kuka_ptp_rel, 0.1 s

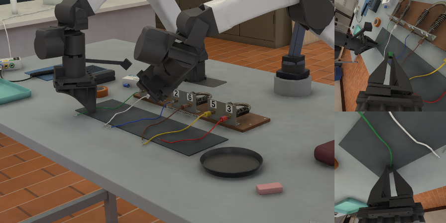R joints -4 35 83 59 92 24, 450 -316 835, 6 -3 -100, 48 88 0, 12. L joints 33 50 55 51 39 57, 405 -111 936, -22 -79 -58, -32 62 -72, 11. Camera 1302 758 1293, -68 -65 -33, -68 73 -4

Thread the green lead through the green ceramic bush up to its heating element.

R: GRIP(0.0)
L: GRIP(8.3)
